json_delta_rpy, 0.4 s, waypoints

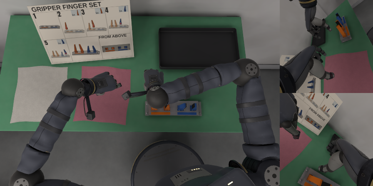R 500 21 156, -1 0 -100, 97 -25 -1, 49, tips 15 3 125, 15 90 125, 6 44 75, -10 40 66, -22 39 59. L 529 185 154, 14 2 -99, -9 100 0, 48, tips 15 -3 125, 15 -90 125, 6 -43 74, -10 -40 66, -22 -39 59. Base. Camera 260 137 1040, 24 -8 -97, -30 -95 0

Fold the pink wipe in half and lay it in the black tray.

{"right": {"position": {"x": 15.8, "y": 81.5, "z": -14.7}, "rotation": {"roll": 0.1, "pitch": -0.4, "yaw": -3.3}, "grip": 0.50, "thumb": {"thumb_x": 0.0, "thumb_y": 0.1, "thumb_z": 0.0}, "index": {"index_x": 0.0, "index_y": 0.1, "index_z": 0.0}, "middle": {"middle_x": 0.3, "middle_y": -0.8, "middle_z": -0.2}, "ring": {"ring_x": 0.0, "ring_y": 0.0, "ring_z": -0.2}, "little": {"little_x": 0.2, "little_y": 0.0, "little_z": -0.1}}, "left": {"position": {"x": 42.8, "y": 88.0, "z": -7.2}, "rotation": {"roll": -0.3, "pitch": 3.6, "yaw": 27.7}, "grip": 0.50, "thumb": {"thumb_x": 0.0, "thumb_y": -0.1, "thumb_z": 0.0}, "index": {"index_x": 0.0, "index_y": 0.5, "index_z": 0.8}, "middle": {"middle_x": 0.0, "middle_y": -0.2, "middle_z": -0.5}, "ring": {"ring_x": 0.0, "ring_y": 0.0, "ring_z": 0.1}, "little": {"little_x": 0.2, "little_y": -0.1, "little_z": 0.0}}}
